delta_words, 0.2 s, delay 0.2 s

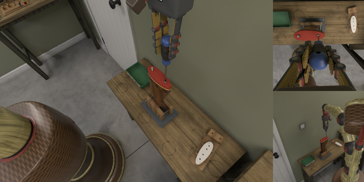R 45 315 317, 1 100 0, 61 -1 -79, 30. Base. Camera 813, -12 86 51, 99 13 0

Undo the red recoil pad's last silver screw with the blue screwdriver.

R left 1 up 1 near 1 tipaway 1 cw 54 close 30 B500500500
